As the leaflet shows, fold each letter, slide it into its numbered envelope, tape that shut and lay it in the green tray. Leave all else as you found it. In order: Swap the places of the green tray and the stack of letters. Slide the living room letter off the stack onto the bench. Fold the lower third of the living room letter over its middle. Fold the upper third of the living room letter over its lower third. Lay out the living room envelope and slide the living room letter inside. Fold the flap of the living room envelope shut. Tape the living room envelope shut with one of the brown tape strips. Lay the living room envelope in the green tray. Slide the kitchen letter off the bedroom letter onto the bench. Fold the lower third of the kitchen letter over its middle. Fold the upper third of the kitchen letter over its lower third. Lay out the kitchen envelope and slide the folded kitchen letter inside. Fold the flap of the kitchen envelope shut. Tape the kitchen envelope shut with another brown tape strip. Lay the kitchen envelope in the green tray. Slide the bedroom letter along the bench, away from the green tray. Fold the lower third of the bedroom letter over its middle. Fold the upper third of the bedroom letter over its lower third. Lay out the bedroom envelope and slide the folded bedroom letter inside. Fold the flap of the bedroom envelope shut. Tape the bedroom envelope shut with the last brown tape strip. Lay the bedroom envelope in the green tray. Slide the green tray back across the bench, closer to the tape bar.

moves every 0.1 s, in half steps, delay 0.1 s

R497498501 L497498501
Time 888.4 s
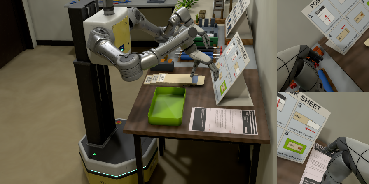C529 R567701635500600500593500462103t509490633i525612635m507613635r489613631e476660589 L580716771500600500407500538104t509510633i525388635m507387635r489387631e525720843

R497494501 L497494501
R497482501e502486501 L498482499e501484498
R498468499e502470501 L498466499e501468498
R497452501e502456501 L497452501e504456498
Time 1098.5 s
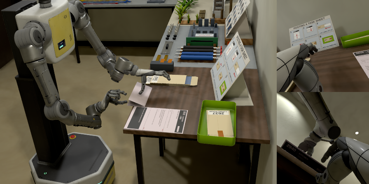C529 R460748670598501478501400500019t514526635i517576635m507547580r489543571e375728617 L505737671538587469407535487104t506540614i525357612m506357612r488357608e429724761

R486498432500466500500 L493522503
R489500436500468500500 Lt499507494
R504500453499474497500
R517500473499484497500
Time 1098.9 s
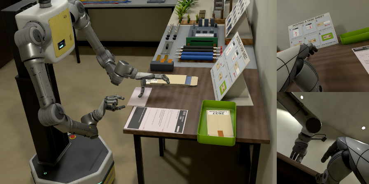C529 R457748657600501502501400500019t514526635i517576635m507547580r489543571e375721596 L504741671537587469407534486104t506540614i525357612m506357612r488357608e427724762

R516498489
R507498497500498500500
hold
hold
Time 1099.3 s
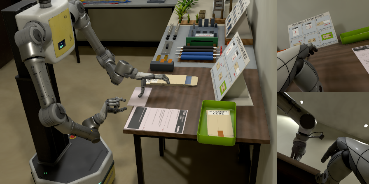C529 R459748653600500510500400500019t514526635i517576635m507547580r489543571e378718592 L504741671536588469407534487104t506540614i525357612m506357612r488357608e427724762

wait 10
Lt499506494
hold
hold
hold
hold
Lt499506495
hold
hold
R512498503t501504500i500498500
R526498504500498500500t501506500i500496500
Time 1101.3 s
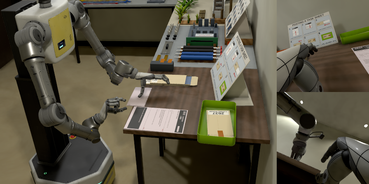C529 R460748653600500510500400500019t514526635i517576635m507547580r489543571e378718592 L504741671536588469407534487104t506540614i525357612m506357612r488357608e427724762

R532498506t501506500
R529498507500498500500t501505500i500496500
R518498505t501505500i500496500
Rt501505500i500496500
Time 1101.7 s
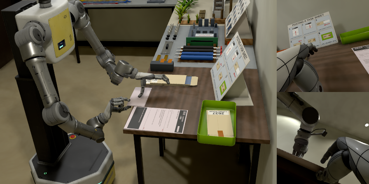C529 R465748654599500511500400500011t515532635i517572635m507547580r489543571e382718594 L504741671536588469407534487104t506540614i525357612m506357612r488357608e427724762

Rt501505500i500496500
Rt501505500i500496500
Rt500500499i500495500
Rt500499499i500495500
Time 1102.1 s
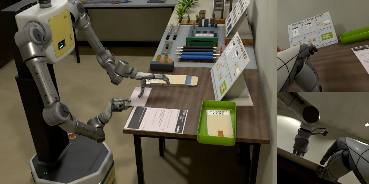C529 R466748654599500511500400500003t516537635i517567635m507547580r489543571e382718594 L504741671536588469407534487104t506540614i525357612m506357612r488357608e427724762

Ri500495500
Ri500495500
Rt500499500i501495500
Ri501495500 L500500500t500505495
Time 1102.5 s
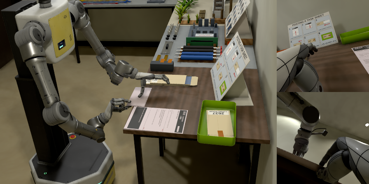C529 R466747654599500511500400500001t516536634i517560636m507547580r489543571e382718594 L504741671536588469407534487104t506540614i525357612m506357612r488357608e427724762

Rt500502500i501496499 L502482501499500494500
Rt501514496i502487494m500500498r500500498 L509464501497504493500
Rt500502501i500498500m500500501r501500500 L531464503489510491500t500504497
R499498502t500501500i499500500m500500501 L549480505484518488500t500501499e528482542
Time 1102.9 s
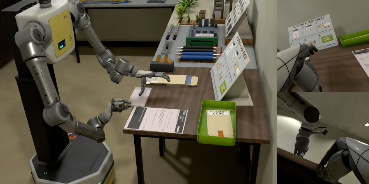C529 R466748654599500511500400500000t517539633i518554634m507547579r489543570e382718594 L506737671538586467407536488104t506540614i525357612m506357612r488357608e428724763

Rt501514495i503487494m500500499r500500499 L545502507483516489500t500501500e521484542
Rt503527488i505474486m500500496r499500497 L532518506488512492500t500500501
Rt504532485i506470482 L513526501493506496500t500500499
Rt503530486m500500497r500500497 L503528502t500501499
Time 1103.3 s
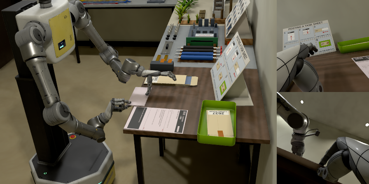C529 R466747654599500511500400500000t517540633i519554634m507547577r489543569e382718594 L514738671539581455409540494104t506538616i525357612m506357612r488357608e432721770

Rt503530486m500500497r500500497 L497518501t500501499
Rt503530486m500500497r500500497 L498516503
Rt503531486m500500497r500501497 L504514509
Rt503531486m500500497r500501497 L507512519
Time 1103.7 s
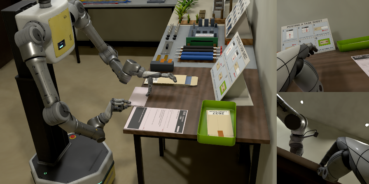C529 R466747654599500511500400500000t517540633i519553634m507547574r489544565e382718594 L514740671537581454408538494104t506538615i525357612m506357612r488357608e432721770

Rt503531486m500500497r500501497 L509512527t500502498
Rt503530485m500500497r500501497 L508512531
Rt503530485m500501497 L510510533
Rt503530486i506470483r500501499 L510510533
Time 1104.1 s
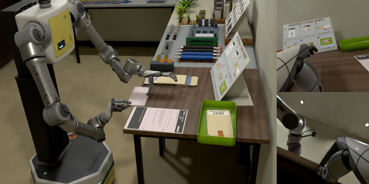C529 R466747655599500511500400500000t517540633i519553634m507547570r489545562e382718594 L515740674537581454408537492104t506540614i525357612m506357612r488357608e431721772

Rt503530486m500501498r500501499 L510510533e497492531
Rt503530486 L508510531
Rt503530485i506470482 L508510531
Rt503530485 L507510533
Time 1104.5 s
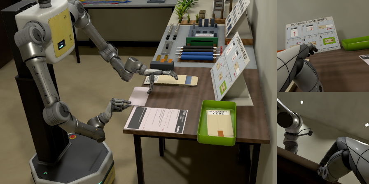C529 R466747655599500511500400500000t517540633i519553634m507548568r489546560e382718594 L517740680537581454407537491104t506540614i525357612m506357612r488357608e432720776

Rt503530485 L507510533
Rt503531485 L508510531
Rt503531485 L510510533
Rt503531485 L509510534
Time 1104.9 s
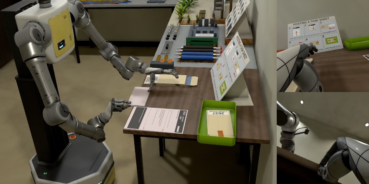C529 R466747655599500511500400500000t517540633i519553634m507548568r489546560e382718594 L518740684537581454407537491104t506540614i525357612m506357612r488357608e431719780

Rt503531485 L507510533
Rt503531485 L507510533e492494528
Rt503531486 L507510533e493492526
Rt503531486 L507506530e491494525
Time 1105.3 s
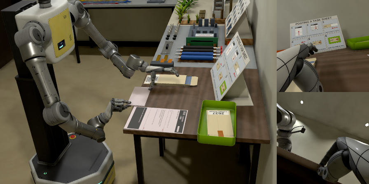C529 R466747655599500511500400500000t517540633i519553634m507548568r489546560e382718594 L519740690537581454407537491104t506540614i525357612m506357612r488357608e431717784

Rt503531485 L505490522t500501500e496492521
Rt503531485 L503468514e504490519
Rt503531485 L500444507e513484517
Rt503531485 L495432504t500501499e521480516
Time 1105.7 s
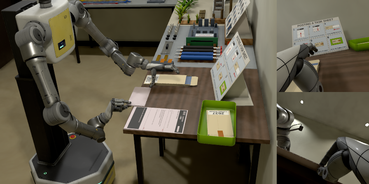C529 R467748654599500511500400500000t517540633i519553634m507548568r489546560e382718594 L520738693538581455408539492104t506539615i525357612m506357612r488357608e431715788

Rt503531485 L494436501e523480512
Rt503531485 L494448501
Rt503531485 L497468501
Rt503531485
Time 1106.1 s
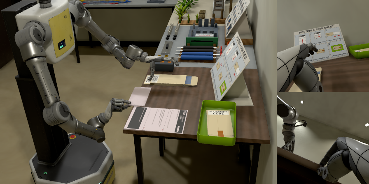C529 R466747654599500511500400500000t517540633i519553634m507548568r489546560e382718594 L520724694539580454409541493104t506539615i525357612m506357612r488357608e435712791

Rt503531485
Rt503531485
Rt503531485
Rt503531485 Lt500498502i498504505m500508504r500501501
Rt503531485 Lt501490509i495513513m499537510r499525511
Rt503531485 Lt502479515i493521518m499575497r498571506
Rt503531485 Lt503475515i494525517m500581470r500591475
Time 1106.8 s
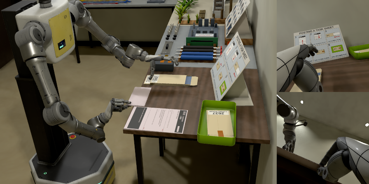C529 R466747654599500511500400500000t517540633i519553634m507548568r489546560e382718594 L520724694539580455409541493104t506536618i523362617m506370617r488363612e436711791

Rt503531485 Lt502481509i496519510m501554461r502568456
Rt503531486 Lr503528462
Rt503531486 Lm501505490
Rt503531485 Lm501502496r501501493
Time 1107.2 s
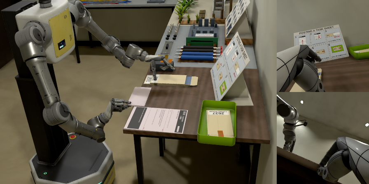C529 R466747654599500511500400500000t517540633i519553634m507548568r489546560e382718594 L520724694539580455409541493075t509511633i516390635m506451584r489455579e436711791

R496496500t502531485 L501498503500498500500t501495501i500499500r500501495
R485478502t502531485 L516500512497482505500t501492501i500503500
R466460502500502500500t502531486 L532504525495466511500t502490501i500506500
R442460487500512500500t502531486 L540506530493456515500t502490500i500509500e510520447
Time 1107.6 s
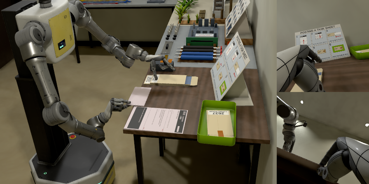C529 R465746655599500511500400500000t517540633i519553634m507548568r489546560e381717593 L521724695540580456409539489067t509506634i516392636m507453580r489457572e436712790

R424470471498524499500t502531485 L543506532493452515500t502489499i500510499e516516441
R411482458499534497500t502531485 L545506533495450516500t502489496i500510497
R406490450499540497500t502531486 L545506533495450516500t502490492i500510493
R406496447498540496500t502530486 L545508533495450516500t503490490i500510491
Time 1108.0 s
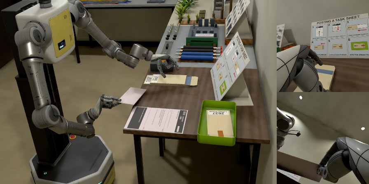C529 R453740651600501499501400501000t517540633i519553634m507548568r489546560e369717587 L530726701544582464412530462049t511494633i516404635m507453580r489457571e438716779

R407496445498540496500t502530486e405512511 L547506534496450514500t502490492i500510491
R408494447499542497500t502531485e389512522 L547506534496450514500t502490496i501509495
R408494447499542497500t502531485e373510536 L547506534495450516500t501492499i501509498
R406496447498542496500t502531486e368506547 L547506534495450516500i501506500
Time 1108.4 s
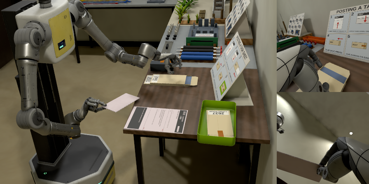C529 R432739637595500468501400502000t517540633i519553634m507548568r489546560e348719588 L541728710545586477431517430026t515479623i517419624m507453580r489457571e443716765

R407496448497540498500t502530486e372500556 L548506536495450516500i500505500
R422496455498536499500t502530486e390496558 L548506536495450516500t500498500i500505500
R440496464499528497500t502531486e414496554 L548506536495450516500t501496500
R465498480499516497500t502531486e451498535 L547512534495452516500t500498500i500501500
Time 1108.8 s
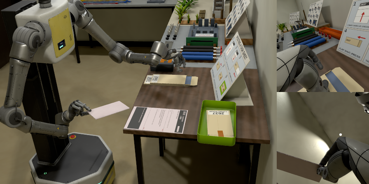C529 R413738625583499444501400503000t517540633i519553634m507548568r489546560e322719598 L551730717541591488458506409018t516474623i517427624m507453580r489457571e452711751

Rt502530486 L542518531494456513500t501495499i501505499m500500499r500500499
R498500499t502530486 L527530522497470508500t500498500i500501500m499500500r500499500
Rt502531485 L511540509500486504500
Rt502531485 L500528504m500500501r500500501
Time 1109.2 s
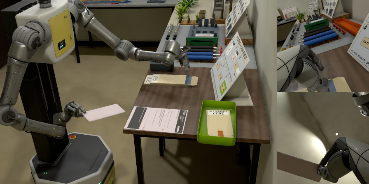C529 R409738622579498438500400503000t517540633i519553634m507548568r489546560e316718603 L559735723534594495486500401011t516469622i518431623m507453580r489457571e461702740

Rt502531486 Li500499500
Rt502530486
R499498502t502530486 L500498500
Rt502530486
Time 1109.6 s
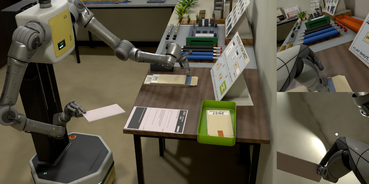C529 R409738622578498438500400503000t517540633i519553634m507548568r489546560e316718603 L559739724534594496487500401012t516470623i518429624m507453581r489457572e461702739

Rt502530486
Rt502530486
Rt502530486 L499506502
Rt502530486 L499520502
Rt502530486 L499530502
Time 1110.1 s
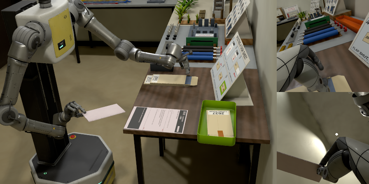C529 R409737622578498438500400503000t517540633i519553634m507548568r489546560e316718603 L560739724534594496487500401012t516470623i518429624m507453581r489457572e461702739

Rt502530486 L499530502
Rt502530486 L497522501
Rt502530486
Rt502530486
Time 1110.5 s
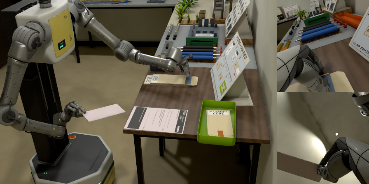C529 R409737622578498438500400503000t517540633i519553634m507548568r489546560e316718603 L560745724534594496487500401012t516470623i518429624m507453581r489457572e460703738

Rt502530486
Rt502530486
Rt502530486 L499498502t501496500i500504500
Rt502530486 Lt501494500i500505500
Rt502530486 Li500505500
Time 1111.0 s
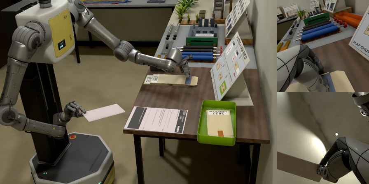C529 R409737622578498438500400503000t517540633i519553634m507548568r489546560e316718603 L560746724534594496487500401009t517468623i518431624m507453581r489457572e460703738

Rt502530486 Lt501494500i501505500
Rt502530486 Lt501494500i501505500
Rt502530486 Lt501494500i501505500
Rt502530486 Lt501494500i500505500
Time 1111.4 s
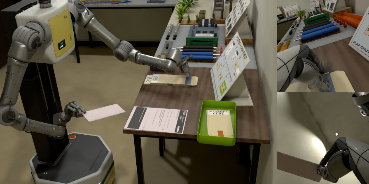C529 R409737622578498438500400503000t517540633i519553634m507548568r489546560e316718603 L560746724534594496487500401000t518460623i519437624m507453581r489457572e460703738

Rt502530486 Lt501494500i500505500
Rt502530486 Li501506500
Rt502530486 Lt500497499i500503499m500500499r500500499
Rt502530486 Lt501494498i501506497m500500498r500500498
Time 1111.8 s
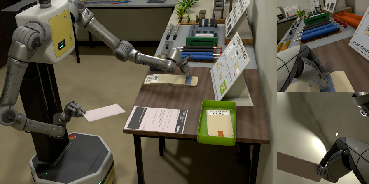C529 R409737622578498438500400503000t517540633i519553634m507548568r489546560e316718603 L560746724534594496487500401000t519455623i520443625m507453580r489457572e460703738

Rt502530486 Lt501493497m500500497r500500497
Rt502530486 Lt501492497i501507497m500500496r500500497
Rt502530486 Lt501491496i502508496r500500497
Rt502530486 Lt501490496i502509495m500500497r500500497
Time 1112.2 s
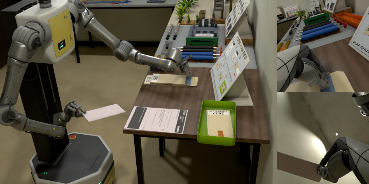C529 R409737622578498438500400503000t517540633i519553634m507548568r489546560e316718603 L560746724534594496487500401000t519454623i519443624m507453577r489457568e460703738

Rt502530486 Lt501490496i502510495m500500497r500500497
Rt502530486 L498488499498502499500t501489495i501511494m500500497r500499497
Rt502530486 L498470492498504499500t501488495m500500497e506496509
Rt502530486 L497458472500514500500t501487494i502512493m500499497r500499498
